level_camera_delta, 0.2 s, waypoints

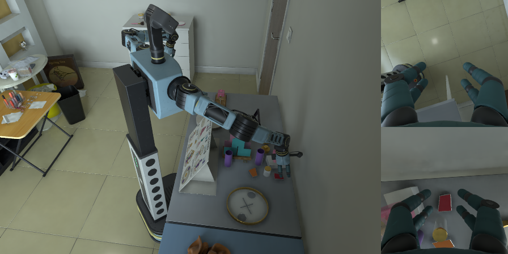R 451 1079 861, 26 96 -5, -20 0 -98, 48, tips 19 -32 131, 19 32 131, -19 32 131, -19 -31 131. L -209 903 1759, -29 94 15, 46 1 89, 67, tips 19 42 131, 19 -42 131, -19 -41 131, -19 42 131. Base. Camera 1926, -2 66 75, 100 3 0

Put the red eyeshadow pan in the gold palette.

R502519499500504500501t500500500i500500500m500500500r500500500 L500500500500500500499t500500500i500500500m500500500r500500500 B500500500
